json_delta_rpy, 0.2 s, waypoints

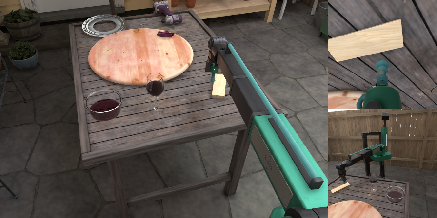R 546 -673 64, 0 0 -100, -27 96 0, 40. Camera 220 409 869, 36 -65 -67, -88 -48 -1

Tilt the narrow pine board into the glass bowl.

{"arm": {"position": {"x": -9.5, "y": -19.2, "z": -5.1}, "rotation": {"roll": 0.0, "pitch": -0.2, "yaw": -0.4}, "grip": 0.00}}
